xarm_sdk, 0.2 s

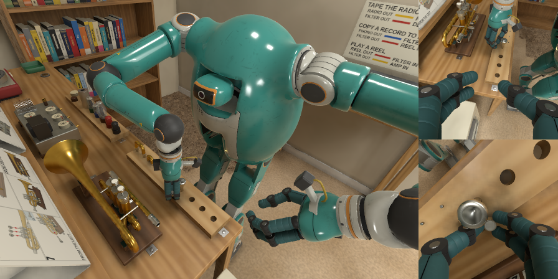R 346 43 840, 2 -1 -100, 58 81 0, 9, tips 0 -13 146, 12 14 147, -12 12 147. L 333 313 1017, 12 -76 -64, -99 -17 1, 28, tips 0 21 146, 12 -21 147, -12 -26 147. Base. Camera 599 397 1397, -58 -51 -63, -69 72 6
right.set_servo_cartesian([345.5, 42.8, 839.8, 179.9, 1.0, 144.2])
right.set_gripper_position(61)
right.move_thumb(0.0, -13.5, 146.2)
right.move_index(11.5, 13.5, 146.9)
right.move_middle(-11.5, 11.7, 147.4)
left.set_servo_cartesian([332.9, 313.1, 1017.0, 179.0, -50.3, -79.6])
left.set_gripper_position(187)
left.move_thumb(0.0, 21.2, 145.6)
left.move_index(11.5, -21.2, 146.6)
left.move_middle(-11.5, -26.0, 146.9)
base.move(0.0, 0.0, 0.0)

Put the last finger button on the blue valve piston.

right.set_servo_cartesian([345.6, 42.7, 839.5, 179.9, 1.0, 144.2])
right.set_gripper_position(0)
right.move_thumb(0.0, -3.5, 141.2)
right.move_index(11.5, 6.5, 143.9)
right.move_middle(-11.5, 5.7, 144.4)
left.set_servo_cartesian([333.2, 313.3, 1017.1, 179.1, -50.3, -79.7])
left.move_thumb(0.0, 21.1, 145.5)
left.move_index(11.5, -21.5, 146.6)
left.move_middle(-11.5, -26.2, 146.9)
base.move(-0.1, 0.0, 0.0)
